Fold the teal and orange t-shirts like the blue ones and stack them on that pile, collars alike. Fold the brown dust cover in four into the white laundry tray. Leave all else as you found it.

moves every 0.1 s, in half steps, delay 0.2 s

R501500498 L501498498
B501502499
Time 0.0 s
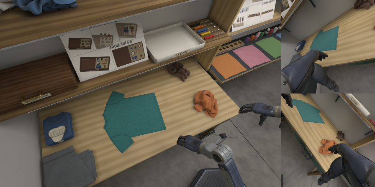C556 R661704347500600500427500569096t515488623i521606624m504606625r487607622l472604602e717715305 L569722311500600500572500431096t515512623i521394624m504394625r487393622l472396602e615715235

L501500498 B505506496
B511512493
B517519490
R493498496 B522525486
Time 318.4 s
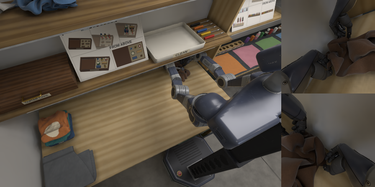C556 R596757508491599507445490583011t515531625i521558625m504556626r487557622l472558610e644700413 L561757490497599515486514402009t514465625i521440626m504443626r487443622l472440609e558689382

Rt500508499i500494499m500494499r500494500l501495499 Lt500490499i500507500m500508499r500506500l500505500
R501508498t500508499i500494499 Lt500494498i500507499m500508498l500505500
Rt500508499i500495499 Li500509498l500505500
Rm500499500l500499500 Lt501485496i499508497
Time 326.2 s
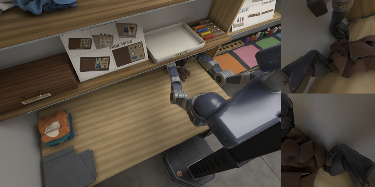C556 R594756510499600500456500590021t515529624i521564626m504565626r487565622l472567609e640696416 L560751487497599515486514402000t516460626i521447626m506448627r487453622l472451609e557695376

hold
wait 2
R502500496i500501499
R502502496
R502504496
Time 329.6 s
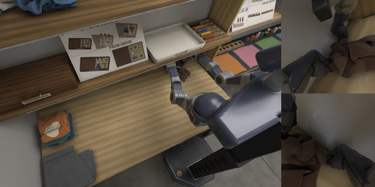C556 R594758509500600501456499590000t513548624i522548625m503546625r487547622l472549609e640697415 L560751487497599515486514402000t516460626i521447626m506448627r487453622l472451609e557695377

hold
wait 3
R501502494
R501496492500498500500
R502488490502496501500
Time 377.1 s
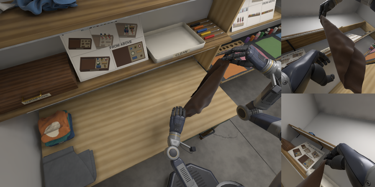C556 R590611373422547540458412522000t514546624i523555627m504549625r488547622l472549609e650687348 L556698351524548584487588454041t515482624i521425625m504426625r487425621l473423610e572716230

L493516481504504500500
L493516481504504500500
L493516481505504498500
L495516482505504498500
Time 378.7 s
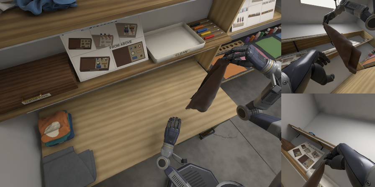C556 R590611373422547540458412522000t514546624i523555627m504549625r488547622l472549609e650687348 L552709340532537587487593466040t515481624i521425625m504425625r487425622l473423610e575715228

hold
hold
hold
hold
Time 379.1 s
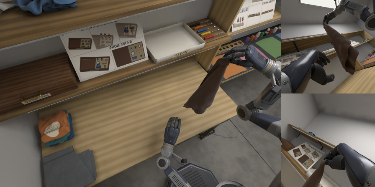C556 R590611373422547540458412522000t514546624i523555627m504549625r488547622l472549609e650687348 L552709340532537587487593466040t515481624i521425625m504425625r487425622l473423610e575715228

hold
hold
hold
hold
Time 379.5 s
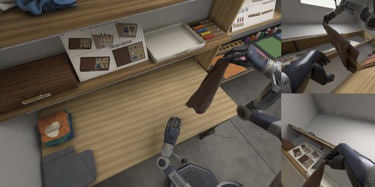C556 R590611373422547540458412522000t514546624i523555627m504549625r488547622l472549609e650687348 L552709340532537587487593466040t515481624i521425625m504425625r487425622l473423610e575715228

hold
hold
hold
hold
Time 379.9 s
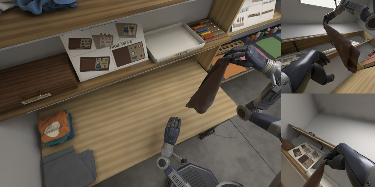C556 R590611373422547540458412522000t514546624i523555627m504549625r488547622l472549609e650687348 L552709340532537587487593466040t515481624i521425625m504425625r487425622l473423610e575715228

hold
hold
hold
hold
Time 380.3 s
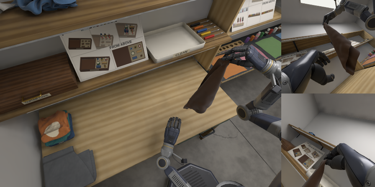C556 R590611373422547540458412522000t514546624i523555627m504549625r488547622l472549609e650687348 L552709340532537587487593466040t515481624i521425625m504425625r487425622l473423610e575715228

hold
hold
hold
hold
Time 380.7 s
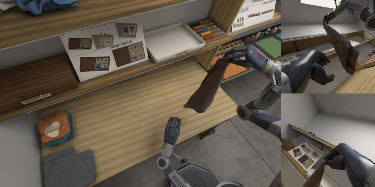C556 R590611373422547540458412522000t514546624i523555627m504549625r488547622l472549609e650687348 L552709340532537587487593466040t515481624i521425625m504425625r487425622l473423610e575715228

hold
hold
hold
hold
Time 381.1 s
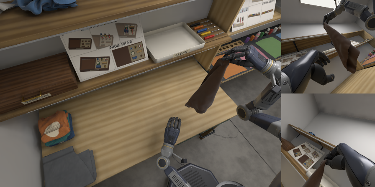C556 R590611373422547540458412522000t514546624i523555627m504549625r488547622l472549609e650687348 L552709340532537587487593466040t515481624i521425625m504425625r487425622l473423610e575715228

hold
hold
hold
hold
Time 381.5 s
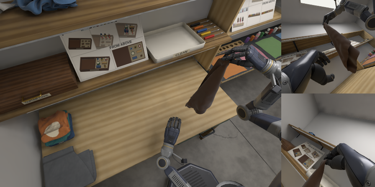C556 R590611373422547540458412522000t514546624i523555627m504549625r488547622l472549609e650687348 L552709340532537587487593466040t515481624i521425625m504425625r487425622l473423610e575715228

hold
hold
hold
hold
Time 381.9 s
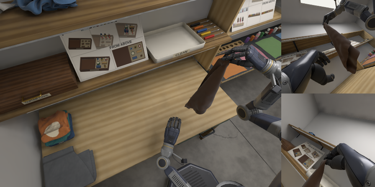C556 R590611373422547540458412522000t514546624i523555627m504549625r488547622l472549609e650687348 L552709340532537587487593466040t515481624i521425625m504425625r487425622l473423610e575715228

hold
hold
hold
hold
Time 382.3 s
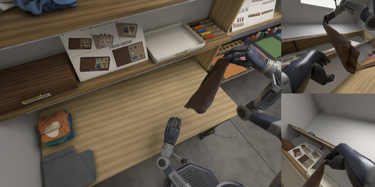C556 R590611373422547540458412522000t514546624i523555627m504549625r488547622l472549609e650687348 L552709340532537587487593466040t515481624i521425625m504425625r487425622l473423610e575715228

hold
hold
hold
R502500496500504500500
R502500496502508501500
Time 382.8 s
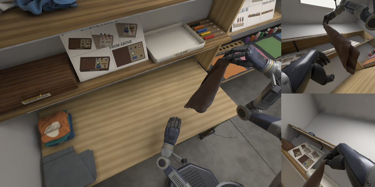C556 R590611373422547540458412522000t514546624i523555627m504549625r488547622l472549609e650687348 L552709340532537587487593466040t515481624i521425625m504425625r487425622l473423610e575715228

R502502495502514501500
R502504495502518501500
R502504496502520501500
R502504496502522501500
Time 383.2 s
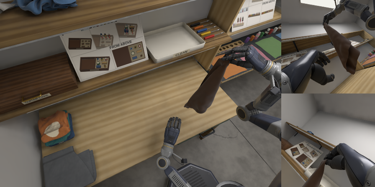C556 R590612373423547544459412523000t514546624i523555627m504549625r488547622l472549609e649688348 L552709340532537587487593466040t515481624i521425625m504425625r487425622l473423610e575715228

R503504497501522503500
R504504495501522503500
R504506495504524502500
R503506497504524502500
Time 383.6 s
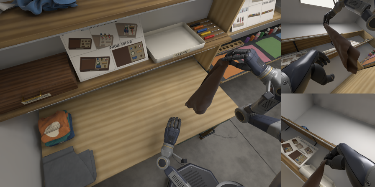C556 R591613374432545557465411529000t514546624i523555627m504549625r488547622l472549609e647689346 L552709340532537587487593466040t515481624i521425625m504425625r487425622l473423610e575715228

R503504497502524501500
R505504498502524501500
R505506498502522501500
R505506498502522501500
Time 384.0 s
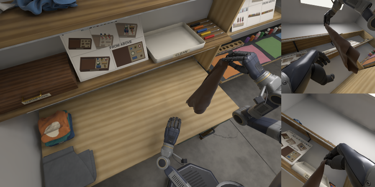C556 R592614374443543569472410533000t514546624i523555627m504549625r488547622l472549609e643691344 L552709340532537587487593466040t515481624i521425625m504425625r487425622l473423610e575715228

R505504498504524502500
R505506498504524502500
R504506500501522503500
R506506501502522501500
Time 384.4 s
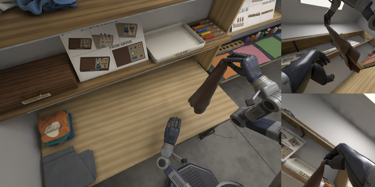C556 R594616374455541579479409536000t514546624i523555627m504549625r488547622l472549609e640692341 L552709340532537587487593466040t515481624i521425625m504425625r487425622l473423610e575715228

R508506501502524501500
R508506501502524501500
R507508503502524501500
R507508503503524499500
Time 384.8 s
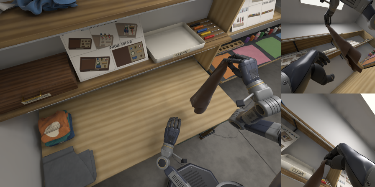C556 R595617375469540586486408538000t514546624i523555627m504549625r488547622l472549609e637693339 L552709340532537587487593466040t515481624i521425625m504425625r487425622l473423610e575715228

R507508503503522499500
R509506504500522500500
R509506504500524500500
R509506504502524501500
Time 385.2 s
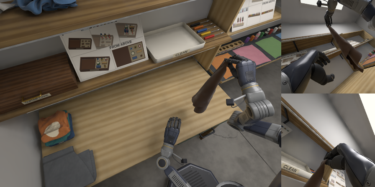C556 R597619377485538591493408538000t514546624i523555627m504549625r488547622l472549609e635694337 L552709340532537587487593466040t515481624i521425625m504425625r487425622l473423610e575715228

R506508505502524501500
R506506505502524501500
R507504503502522501500
R507504503501522498500
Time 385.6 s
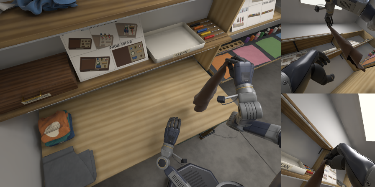C556 R599621378501538592500408538000t514546624i523555627m504549624r488547622l472549609e633694336 L552709340532537587487593466040t515481624i521425625m504425625r487425622l473423610e575715228

R506504505500524500500
R506504505500524500500
R506504505500522500500
R506504505500522500500e494486508
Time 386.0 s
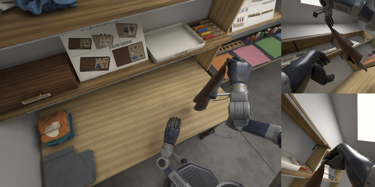C556 R601622380517537591507407537000t514546624i523555627m504549624r488547622l472549609e631693336 L552709340532537587487593466040t515481624i521425625m504425625r487425622l473423610e575715228

R506504505500524500500
R506504505500524500500
R505502504500520500500
R505500504500518500500
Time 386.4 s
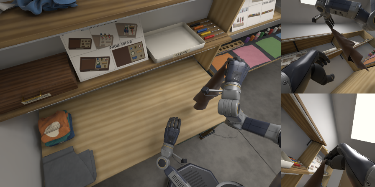C556 R603623381533537587513407535000t515546624i523555627m504549624r488547622l472549609e629690337 L552709340532537587487593466040t515481624i521425625m504425625r487425622l473423610e575715228

R505500502500514500500
R504500500500510500500e489500495
R503500499500506500500e491502491
hold
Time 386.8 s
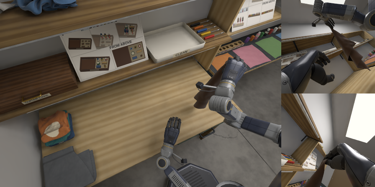C556 R604624382545537581518407533000t515546624i523556627m504549624r488547622l472549609e627688338 L552709340532537587487593466040t515481624i521425625m504425625r487425622l473423610e575715228

hold
hold
hold
hold
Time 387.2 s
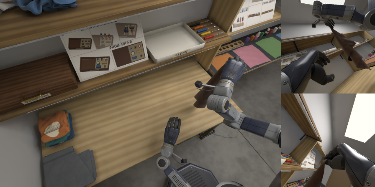C556 R604624382547537580519407532000t515546624i523556627m504549624r488547622l472549609e626689337 L552709340532537587487593466040t515481624i521425625m504425625r487425622l473423610e575715228

hold
hold
hold
hold
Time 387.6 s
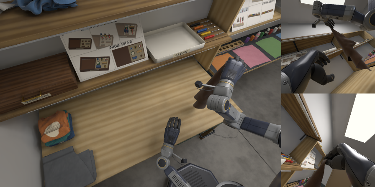C556 R604624382547537580518407532000t515546624i523556627m504549624r488547622l472549609e626689337 L552709340532537587487593466040t515481624i521425625m504425625r487425622l473423610e575715228

hold
hold
hold
hold
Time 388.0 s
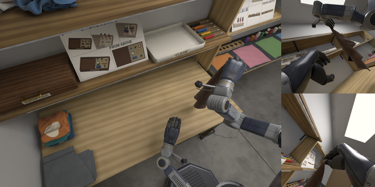C556 R604624382547537580518407532000t515546624i523556627m504549624r488547622l472549609e626689337 L552709340532537587487593466040t515481624i521425625m504425625r487425622l473423610e575715228

hold
hold
hold
hold
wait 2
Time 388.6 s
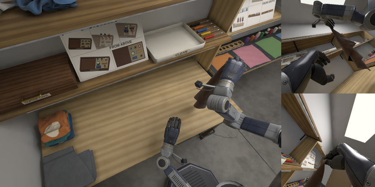C556 R604624382547537580518407532000t515546624i523556627m504549624r488547622l472549609e626689337 L552709340532537587487593466040t515481624i521425625m504425625r487425622l473423610e575715228

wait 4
R496494498
R490486498500498500500
R482480496502496501500
R476474496502494501500
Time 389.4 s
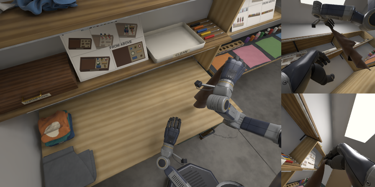C556 R603623382547537580518407532000t515546624i523556627m504549624r488547622l472549609e626688337 L552709340532537587487593466040t515481624i521425625m504425625r487425622l473423610e575715228

R471470496500494500500
R469468495500494500500
R468468494502494501500
R468470492502494501500
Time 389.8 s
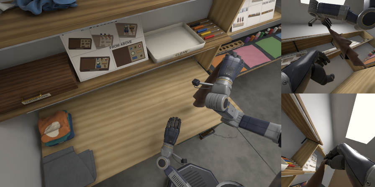C556 R597617382543537582517407533000t515546624i523556627m504549624r488547622l472549609e621684338 L552709340532537587487593466040t515481624i521425625m504425625r487425622l473423610e575715228

R468470492500492500500
R467470491500492500500
R467472491502494501500
R467474491503494499500
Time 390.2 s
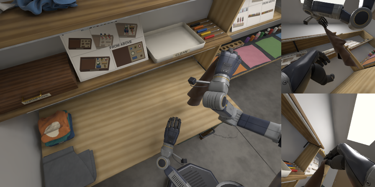C556 R590612381540537584516407533000t515546624i523556627m504549624r488547622l472549609e615677337 L552709340532537587487593466040t515481624i521425625m504425625r487425622l473423610e575715228

R467474491503492499500
R465476491500492500500
R466476489500492500500
R466478489502492501500
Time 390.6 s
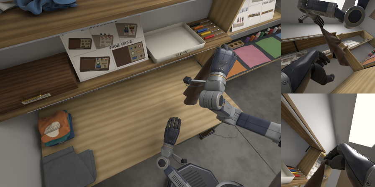C556 R581605379535536587513407533000t514546624i523555627m504549624r488547622l472549609e610672336 L552709340532537587487593466040t515481624i521425625m504425625r487425622l473423610e575715228

R466478489502494501500
R464478488502492501500
R464480488500492500500
R465482486500492500500
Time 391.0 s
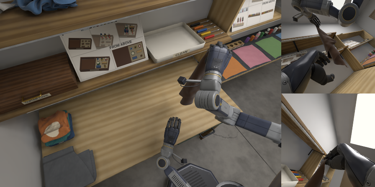C556 R572601377530535589512406533000t514546624i523555627m504549624r488547622l472549609e606666334 L552709340532537587487593466040t515481624i521425625m504425625r487425622l473423610e575715228

R465480486502492501500
R463482485503492499500
R465484486503494499500
R471488487500494500500
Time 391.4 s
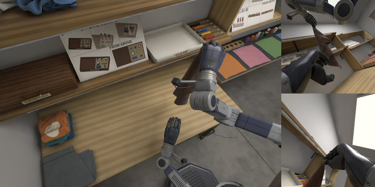C556 R564597375526535590510406534000t514546624i523555627m504549624r488547622l472549609e601661331 L552709340532537587487593466040t515481624i521425625m504425625r487425622l473423610e575715228

R478490490
R485492493500496500500
R495494496
R502498496
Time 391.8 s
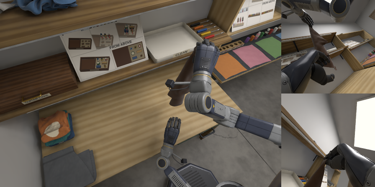C556 R556594372522534591508406533000t514546624i523555627m504549625r488547622l472549609e598657328 L552709340532537587487593466040t515481624i521425625m504425625r487425622l473423610e575715228

hold
hold
hold
hold
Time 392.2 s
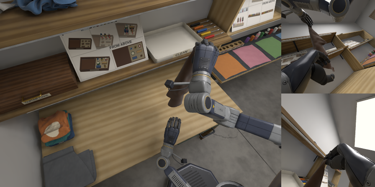C556 R555594372521534592508406533000t514546624i523555627m504549625r488547622l472549609e598657327 L552709340532537587487593466040t515481624i521425625m504425625r487425622l473423610e575715228

R505498498
hold
hold
hold
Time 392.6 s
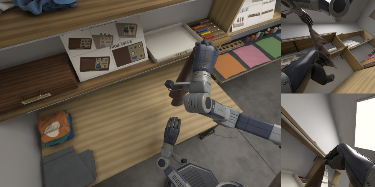C556 R555594372521534592508406533000t514546624i523555627m504549625r488547622l472549609e598657327 L552709340532537587487593466040t515481624i521425625m504425625r487425622l473423610e575715228

hold
hold
hold
hold
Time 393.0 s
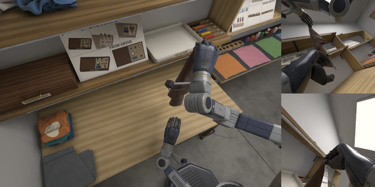C556 R556594372521534592508406533000t514546624i523555627m504549625r488547622l472549609e598657327 L552709340532537587487593466040t515481624i521425625m504425625r487425622l473423610e575715228

hold
hold
hold
hold
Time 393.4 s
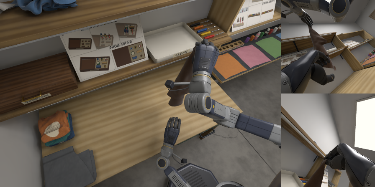C556 R556594372521534592508406533000t514546624i523555627m504549625r488547622l472549609e598657327 L552709340532537587487593466040t515481624i521425625m504425625r487425622l473423610e575715228

hold
hold
hold
hold
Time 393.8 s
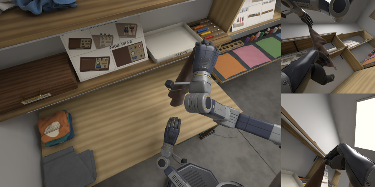C556 R556594372521534592508406533000t514546624i523555627m504549625r488547622l472549609e598657327 L552709340532537587487593466040t515481624i521425625m504425625r487425622l473423610e575715228

hold
hold
hold
hold
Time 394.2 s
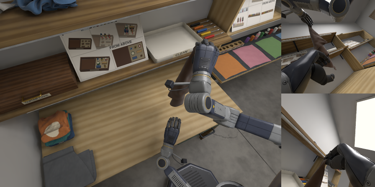C556 R556594372521534592508406533000t514546624i523555627m504549625r488547622l472549609e598657327 L552709340532537587487593466040t515481624i521425625m504425625r487425622l473423610e575715228

hold
hold
hold
hold
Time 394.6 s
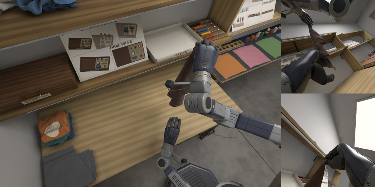C556 R556594372521534592508406533000t514546624i523555627m504549625r488547622l472549609e598657327 L552709340532537587487593466040t515481624i521425625m504425625r487425622l473423610e575715228

hold
hold
hold
hold
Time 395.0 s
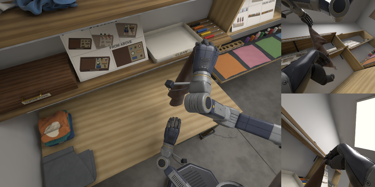C556 R556594372521534592508406533000t514546624i523555627m504549625r488547622l472549609e598657327 L552709340532537587487593466040t515481624i521425625m504425625r487425622l473423610e575715228

hold
L508504501494500499500t500495500i500504500m500505500r500505500l500503500
L516512503489502500500
L525520503485504500500i500504500l500503500
L531526503478504499500t500496499i500501500m500501500l500503500
L533530504474504499500t501486497i500506499m500503499
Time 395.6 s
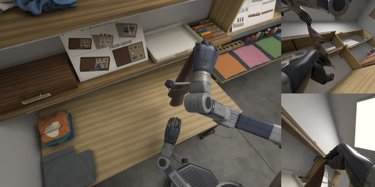C556 R555594372521534592508406533000t514546624i523555627m504549625r488547622l472549609e598657327 L553710341533539586487592463036t515478624i521427625m504428625r487428622l473425610e575715227

L531534503471502500500t500498500i500501500m500501500
L530536502470500499500t501492498i500505499m500503499
L527534503471496502500t499507502i500498501m500499501
L523532504472492503500e489498486
